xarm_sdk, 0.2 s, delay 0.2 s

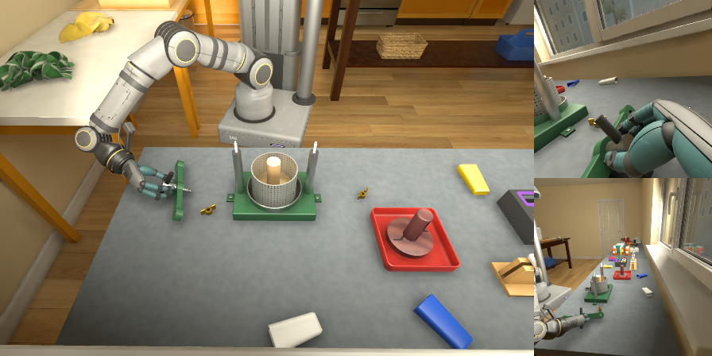R 486 -97 38, -35 76 -54, 90 44 3, 15, tips 13 24 104, 19 51 105, 3 52 105. Base. Camera 868 257 576, -65 -17 -74, -25 97 0
arm.set_servo_cartesian([486.1, -96.9, 38.0, 176.5, -57.0, 118.9])
arm.set_gripper_position(154)
arm.move_thumb(13.0, 24.1, 104.2)
arm.move_index(18.5, 50.7, 105.1)
arm.move_middle(3.1, 51.9, 105.3)
base.move(0.0, 0.0, 0.0)

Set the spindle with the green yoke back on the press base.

arm.set_servo_cartesian([481.8, -87.2, 49.6, 177.5, -40.5, 118.7])
arm.set_gripper_position(0)
arm.move_thumb(13.5, 38.0, 99.7)
arm.move_index(17.5, 41.7, 102.0)
arm.move_middle(3.6, 46.4, 103.3)
base.move(0.0, 0.1, 0.0)
